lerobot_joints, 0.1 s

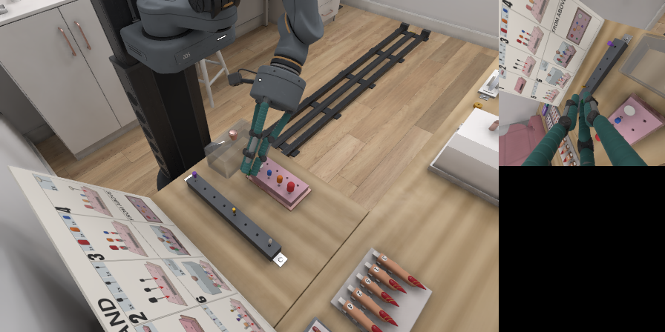R joints -22 24 33 135 -110 54 -1, 530 -161 115, 19 -73 -66, -93 8 -36, 12. Torso joints 713. Base. Camera 805 -410 577, -46 42 -78, 71 70 -4
{"j1.pos": -22.4, "j2.pos": 23.6, "j3.pos": 33.3, "j4.pos": 135.4, "j5.pos": -110.4, "j6.pos": 54.4, "j7.pos": -0.6, "grip.pos": 9, "t1.pos": 712.9, "forward.pos": 0.0, "left.pos": 0.0, "turn_left.pos": 0.0}

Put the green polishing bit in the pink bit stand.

{"j1.pos": -25.0, "j2.pos": 20.7, "j3.pos": 34.4, "j4.pos": 130.4, "j5.pos": -105.5, "j6.pos": 54.2, "j7.pos": -5.4, "grip.pos": 5, "t1.pos": 713.0, "forward.pos": 0.0, "left.pos": 0.0, "turn_left.pos": 0.0}
